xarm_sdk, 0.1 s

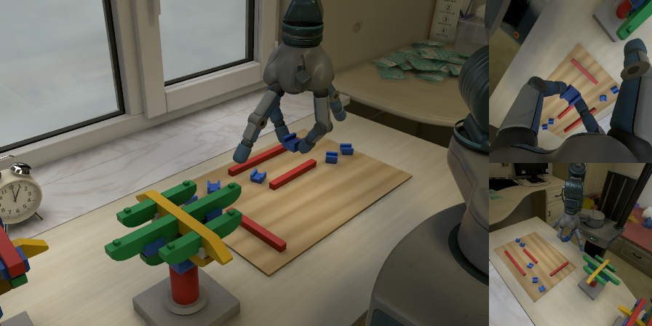R 401 47 222, 0 0 -100, 100 -4 0, 25, tips 0 -22 157, 115 0 145, 0 22 157, -116 0 145. Base. Camera -33 565 568, 63 -59 -51, -68 -73 1
arm.set_servo_cartesian([401.3, 46.8, 221.9, 179.7, 0.0, 87.8])
arm.set_gripper_position(134)
arm.move_thumb(0.0, -22.0, 157.2)
arm.move_index(115.3, 0.0, 144.8)
arm.move_middle(0.0, 22.2, 157.2)
arm.move_ring(-115.6, 0.0, 144.9)
base.move(0.0, 0.0, 0.0)

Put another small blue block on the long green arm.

arm.set_servo_cartesian([399.8, 95.9, 244.8, 180.2, -0.2, 88.8])
arm.set_gripper_position(54)
arm.move_thumb(0.0, -20.5, 156.6)
arm.move_index(115.4, 0.0, 144.7)
arm.move_middle(0.0, 20.0, 156.6)
arm.move_ring(-115.7, 0.0, 144.8)
